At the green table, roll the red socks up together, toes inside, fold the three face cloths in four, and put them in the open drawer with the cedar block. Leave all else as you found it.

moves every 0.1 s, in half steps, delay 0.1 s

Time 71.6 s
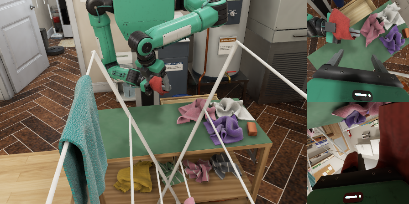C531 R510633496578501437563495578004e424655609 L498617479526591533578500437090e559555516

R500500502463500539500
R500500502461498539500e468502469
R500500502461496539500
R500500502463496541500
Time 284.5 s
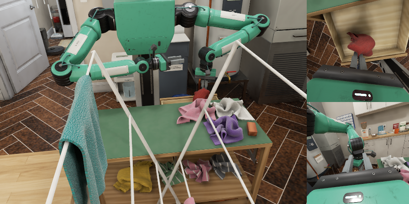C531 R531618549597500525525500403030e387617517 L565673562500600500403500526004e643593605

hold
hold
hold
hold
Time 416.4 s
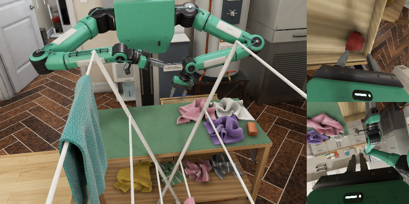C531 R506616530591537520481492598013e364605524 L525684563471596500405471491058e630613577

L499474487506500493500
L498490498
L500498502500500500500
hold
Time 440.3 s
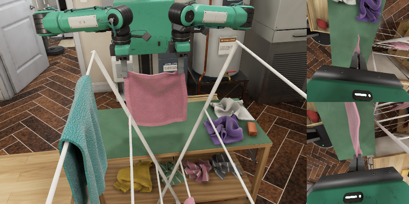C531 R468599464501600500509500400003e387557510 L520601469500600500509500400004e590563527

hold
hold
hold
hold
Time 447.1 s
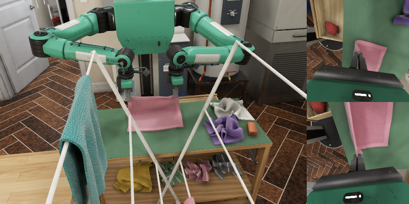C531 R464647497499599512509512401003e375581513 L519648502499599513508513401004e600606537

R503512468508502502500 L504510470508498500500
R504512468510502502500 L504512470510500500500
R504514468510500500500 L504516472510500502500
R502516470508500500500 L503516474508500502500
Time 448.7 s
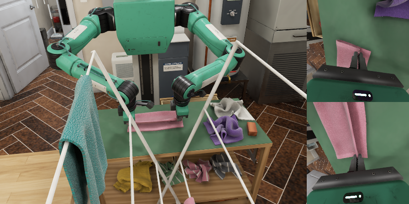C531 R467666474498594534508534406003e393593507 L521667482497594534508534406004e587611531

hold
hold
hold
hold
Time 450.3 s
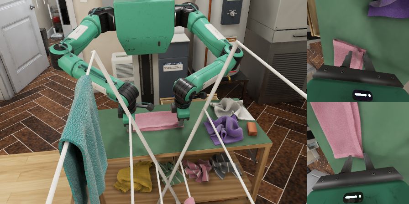C531 R467664470498594534508534406040e395592507 L521665478497594534508534406040e585610529

R498488500498500500504 L500486502498500500504
R500484502496500501500 L500484502496500499500
R500480502494500501503e498482498 L500482500494500499503
R500476502494500499500 L502478500492500498500
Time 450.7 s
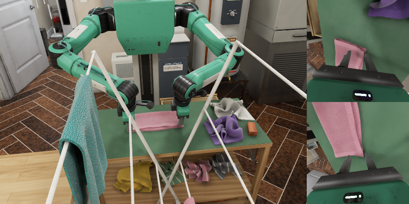C531 R467661470498595531508531405047e393589507 L521662478498595532508532406047e586608529

R500476502492500498500 L502476500492500498500
R499474504490500500500 L502474500492500500500
R497470504490500500503 L502472500490500500503
R497468505490500498500 L502470500490500500500
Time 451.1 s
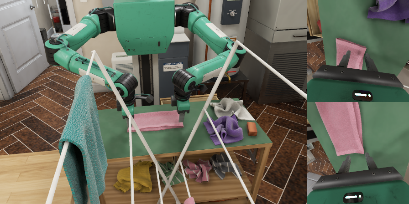C531 R466655470498597525508525403050e390586507 L522657477498597525508525404050e589606530

R499470506490500498500 L500470500490500500500
R499480504 L500480500
hold
hold
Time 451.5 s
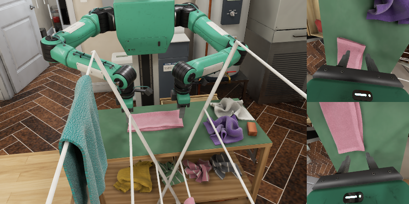C531 R466651471499598521508521402050e388584508 L522653477498598521509521403050e590604530

hold
R500498502
R499498506498508500500 L507492506498500500500
R500500512496522501500 L521482508496500499500
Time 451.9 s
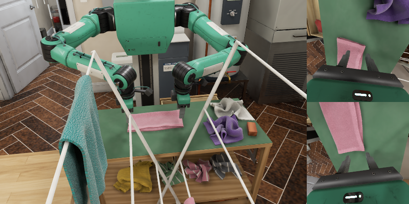C531 R466651471499598520506520402050e387584508 L522652477498598521509521403050e591604530

R500500518494532501497 L529474510494500499500
R500498520494534499500 L531474510
R500500518494532499500e482496507 L531474510496500499497
R499502516496532501500 L531476510494500499500
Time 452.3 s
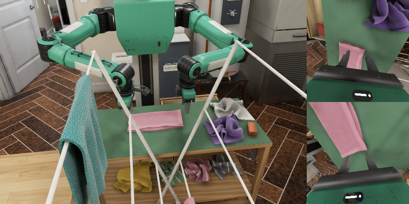C531 R466652475504599516482516403047e383583510 L529647479499598517509517402047e597601533

R499500514496532501500 L532478511
R501500516496532501500 L533480509496500499500
R499500516496532501497 L533482509496500499500
R497502514498530502500 L533486509496500501500
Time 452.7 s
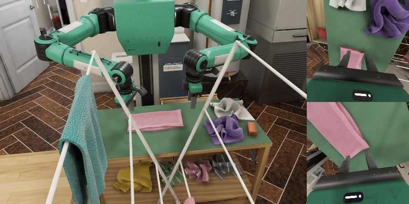C531 R466652477506599512459513410046e379583511 L536643480499599514509514401047e603599537

R499502514498530502497 L533488509496500501497
R501502513498530502500 L533492507496500499500
R500502512498528502500e493494503 L534494505496500499500
R498502512498528500500 L533496507496500499500
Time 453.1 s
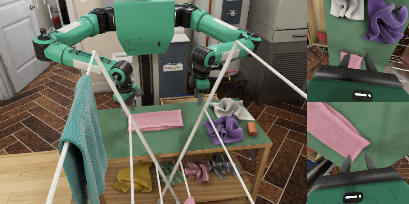C531 R466653480507599509439512421043e378583512 L543642482499599511509511401044e609598541

R498500512498528500500 L535498507496500499500
R500500510498528502500 L535500507496500499500
R500502508498528502497 L536500505496500499500
R501504506500526500500 L536498505496500499500
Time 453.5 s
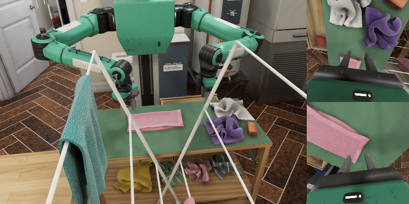C531 R466654482508599506424510436041e376583513 L551642483500600508509508401044e614598546

R499504506500526500500 L536498505
R498504508500526500500 L536500505498500500500
R498504508500524500500 L535500507496500499497
R499506506498524500500 L535500507496500499500
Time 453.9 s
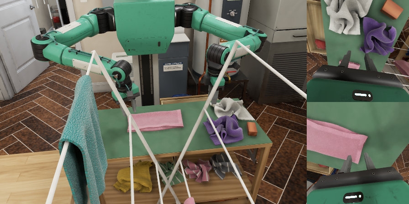C531 R466655483509599505413511452040e375584513 L559642484500600505509505401041e619597552

R499508504498524500500 L536500505496500499500
R499510506500524498500 L538500504496500499500
R499510504500522498500e498502502 L538500504
R499510504500522500500 L538500506498500500500
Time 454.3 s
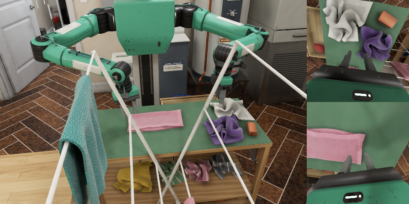C531 R466657483511599503406511469040e374585514 L568642484500600503509503400041e623596557

R501510504500522500497 L540502506496500499500
R501512506500522498500 L538504506
R499512504498520498500 L540504504498500500500
R498514502498520498500 L538504504498500500500
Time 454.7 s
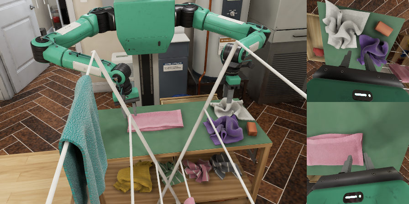C531 R466660484512599501402512484037e373587514 L576643485500600501509501400041e627596562

R498510502500516498500 L530502504498500500500
R500504502 L514500503
hold
hold
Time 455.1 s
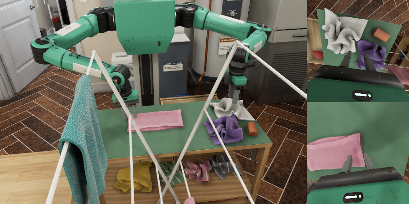C531 R466662484513599501401513492037e373588515 L581644485500600501509501400041e629596565

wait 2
R500506500
R500516498
R499522496
R499520496
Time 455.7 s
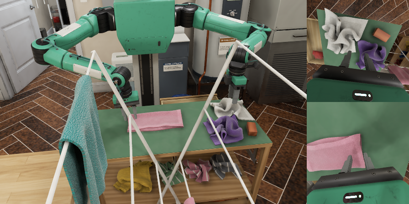C531 R466664483513599501401513491037e374590515 L581644485501600501509501400041e629596565

R500514498
R500510502
R498508502
R498506502
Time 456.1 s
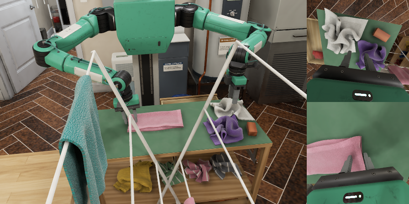C531 R467668483513599501401513491037e374591514 L581644485501600501509501400041e629596565

hold
R500500502
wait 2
R498500502
R498502502500500500497
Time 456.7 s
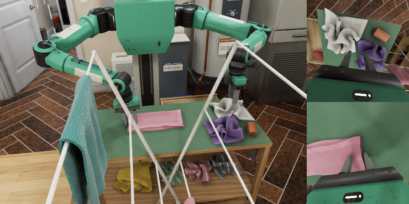C531 R467668482513599501401513491037e375592514 L581644485501600501509501400041e629596565

R500502502
R502500502500500498496
R504500503
R504500503498500498497
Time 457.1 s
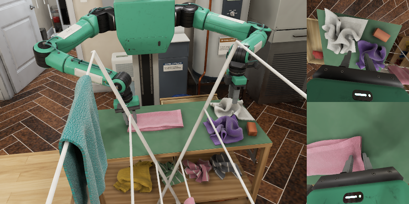C531 R467669482514599501401514492030e375592515 L581644485501600501509501400041e629596565

R504498503499500496500
R504500503501500496496
R504500503501500496500
R504500503501500496497
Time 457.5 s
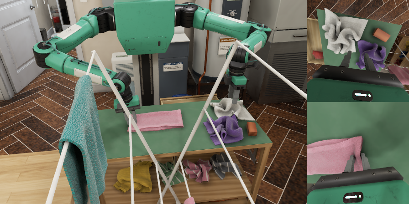C531 R468669483516599501402516492023e374593515 L581644485501600501509501400041e629596565

R504500503501500494500
Re502498498
R502500502498500498500
hold
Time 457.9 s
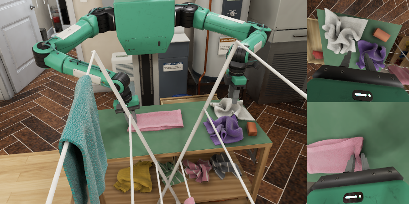C531 R468669483519598501402519492020e373592515 L580644485501600501509501400041e629596565

hold
R504500503500500498496
R504500503500500498492
R504500503
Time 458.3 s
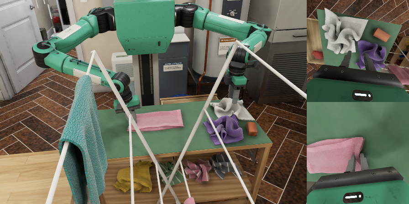C531 R469669483520598501402520492012e373593515 L581644485501600501509501400041e629596565

R504500503500500500495
hold
R502500502500500502495
R504500503500500500495
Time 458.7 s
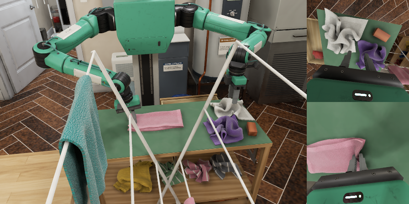C531 R470668483520598501402520492008e374593515 L581644485501600501509501400041e629596565

hold
hold
hold
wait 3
R502490502499500504500
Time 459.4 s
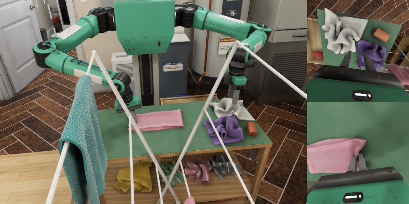C531 R470668483520598501402520492008e374593515 L581644485501600501509501400041e629596565

R502478502
R504472503499500506500
R504472501499500506500
R506470501501500506500
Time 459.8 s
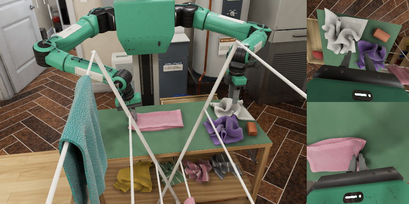C531 R471664483516599501402516492007e376590514 L581644485501600501509501400041e629596565

R508468502501500506500
R514468503498500508500
R518468504498500508500
R520468502498500508500
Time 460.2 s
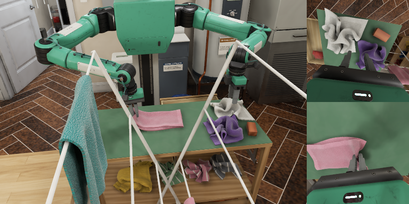C531 R473658483511599500401511492007e380586511 L581644485501600501509501400041e629596565

R520470502498500508500e534478485
R514480503e522486490
Re509492496
hold
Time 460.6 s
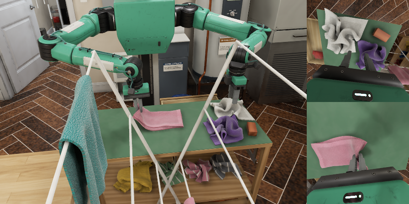C531 R477653483507600500401507491007e384582509 L581644485500600501509501400041e629596565

hold
hold
hold
hold
R496500501
